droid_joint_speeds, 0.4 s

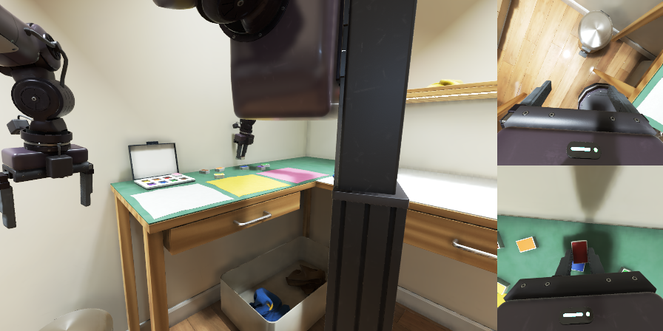R joints 74 79 -86 69 -62 0 94, 488 -606 869, 25 -7 -96, -25 -97 0, 29. L joints 62 67 -72 116 -80 -20 134, 434 279 872, 18 0 -98, 0 -100 0, 110. Torso joints 725. Base. Camera -92 490 1031, 43 -89 -17, -90 -44 0

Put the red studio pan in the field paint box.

[0.21, -0.17, -0.18, 0.51, -0.07, -0.29, 0.68, 0.78, 0.01, 0.00, 0.01, 0.01, -0.02, 0.01, 0.01, 0.00, -0.007, 0.000, 0.000, 0.000]
